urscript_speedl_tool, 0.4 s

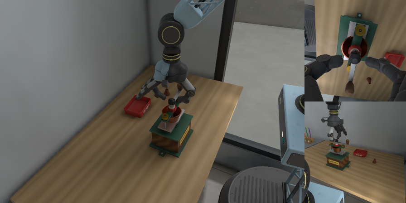R 42 542 667, 0 100 0, -94 0 34, 45, tips 0 -37 157, 30 125 157, 0 31 160, -30 125 157. Camera 767, -4 63 77, 100 6 0

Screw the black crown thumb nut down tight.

speedl(in_tool([0.002, 0.000, 0.000, 0.00, 0.00, -1.66]), a=5)
rq_move(200)
set_thumb([0.000, 0.009, 0.001])
set_index([0.000, 0.000, 0.000])
set_middle([0.000, -0.015, 0.000])
set_ring([0.000, 0.000, 0.000])
